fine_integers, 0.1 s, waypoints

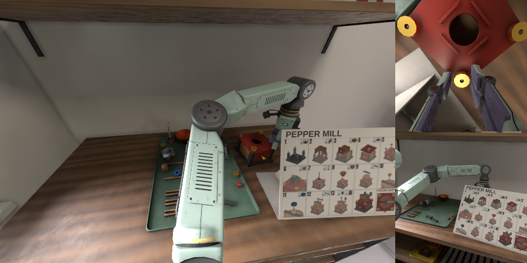R 728 -320 114, 0 0 -100, 90 -44 0, 33. Base. Camera 244 5 495, 82 5 -56, 6 -100 0
72764,-32010,11449,26586,16662,-34,3309,0,0,0

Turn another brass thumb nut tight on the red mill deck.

72764,-32010,11449,21959,22405,-19,1815,22,36,-3
